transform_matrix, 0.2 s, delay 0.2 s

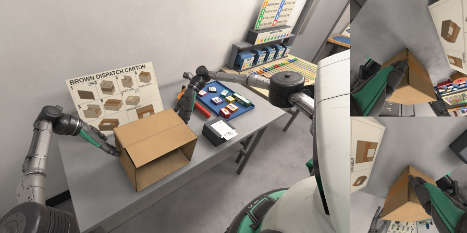R 595 -117 194, 0 100 -8, -25 -8 -97, 29, tips 55 104 75, 27 143 97, 4 153 102, -17 145 97, -40 122 85. L 597 111 198, -3 -100 -7, 23 -8 97, 30, tips 55 -104 74, 27 -144 97, 4 -153 102, -17 -145 98, -39 -123 85. Base. Camera 103 228 692, 59 -46 -66, -56 -82 7
right matrix: 0.969 -0.246 -0.005 0.595 -0.015 -0.078 0.997 -0.117 -0.246 -0.966 -0.080 0.194; gripper: 0.029; thumb: 0.055 0.104 0.075; index: 0.027 0.143 0.097; middle: 0.004 0.153 0.102; ring: -0.017 0.145 0.097; little: -0.040 0.122 0.085
left matrix: 0.973 0.230 -0.028 0.597 -0.010 -0.078 -0.997 0.111 -0.231 0.970 -0.074 0.198; gripper: 0.030; thumb: 0.055 -0.104 0.074; index: 0.027 -0.144 0.097; middle: 0.004 -0.153 0.102; ring: -0.017 -0.145 0.098; little: -0.039 -0.123 0.085
base: 0.000 0.000 0.000

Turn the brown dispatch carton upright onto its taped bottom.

right matrix: 0.981 -0.193 0.001 0.588 -0.011 -0.052 0.999 -0.162 -0.192 -0.980 -0.053 0.193; gripper: 0.027; thumb: 0.056 0.104 0.075; middle: 0.004 0.149 0.106; little: -0.040 0.123 0.085
left matrix: 0.984 0.176 -0.024 0.591 -0.014 -0.059 -0.998 0.157 -0.177 0.983 -0.056 0.198; gripper: 0.027; thumb: 0.055 -0.103 0.075; middle: 0.004 -0.150 0.106; ring: -0.017 -0.146 0.097; little: -0.040 -0.123 0.085
